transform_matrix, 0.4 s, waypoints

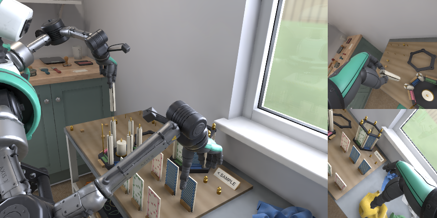R 469 -438 238, 0 2 -100, 89 46 1, 96, tips 15 -12 123, 21 106 124, 4 106 125, -13 107 122, -28 104 102. L 440 133 313, 1 1 -100, -58 -82 -1, 6, tips 15 -33 124, 16 -63 125, 7 -44 64, -9 -41 57, -20 -38 56. Base. Camera 119 -873 637, 46 80 -38, 87 -48 4
right matrix: -0.458 0.889 0.001 0.469 0.889 0.458 0.017 -0.438 0.015 0.009 -1.000 0.238; gripper: 0.096; thumb: 0.015 -0.012 0.123; index: 0.021 0.106 0.124; middle: 0.004 0.106 0.125; ring: -0.013 0.107 0.122; little: -0.028 0.104 0.102
left matrix: 0.816 -0.577 0.009 0.440 -0.578 -0.816 0.010 0.133 0.001 -0.014 -1.000 0.313; gripper: 0.006; thumb: 0.015 -0.033 0.124; index: 0.016 -0.063 0.125; middle: 0.007 -0.044 0.064; ring: -0.009 -0.041 0.057; little: -0.020 -0.038 0.056
base: 0.000 0.000 0.000

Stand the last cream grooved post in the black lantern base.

right matrix: -0.458 0.889 0.001 0.469 0.889 0.458 0.018 -0.438 0.015 0.009 -1.000 0.237
left matrix: 0.908 -0.419 -0.003 0.372 -0.419 -0.908 0.008 0.059 -0.006 -0.006 -1.000 0.315; gripper: 0.000; thumb: 0.017 -0.051 0.118; index: 0.018 -0.047 0.119; little: -0.020 -0.039 0.056
